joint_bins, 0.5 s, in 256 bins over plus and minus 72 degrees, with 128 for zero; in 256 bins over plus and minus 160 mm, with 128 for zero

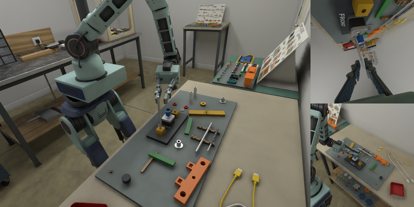R joints -23 47 16 122 -76 95 -7, 431 -22 157, 33 -93 -17, 94 33 2, 18. Torso joints 399. Base. Camera 714 -480 475, -48 70 -53, 85 53 -7

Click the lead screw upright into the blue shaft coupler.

159 110 143 110 143 89 94 33 127 128 128 128
